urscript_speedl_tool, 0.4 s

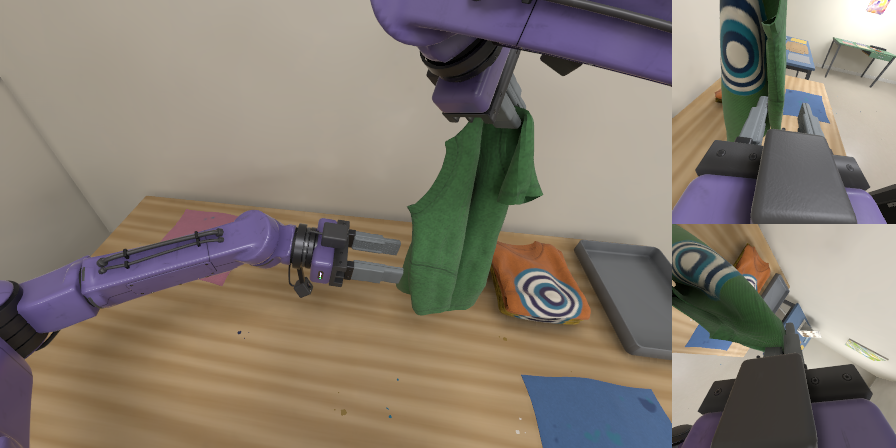R 204 169 365, 67 65 35, 34 -69 64, 7. L 87 386 318, 99 14 -8, -8 0 -100, 45. Base. Head 8 44. Camera 681, 0 69 72, 100 0 0

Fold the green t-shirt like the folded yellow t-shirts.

speedl(in_tool([-0.001, 0.000, -0.002, 0.00, 0.00, 0.00]), a=5) # right
rq_move(236) # right
speedl(in_tool([0.000, -0.002, 0.001, 0.00, 0.00, 0.00]), a=5) # left
rq_move(133) # left
set_base([0.000, 0.000, 0.000])
set_head([0.00, 0.00])
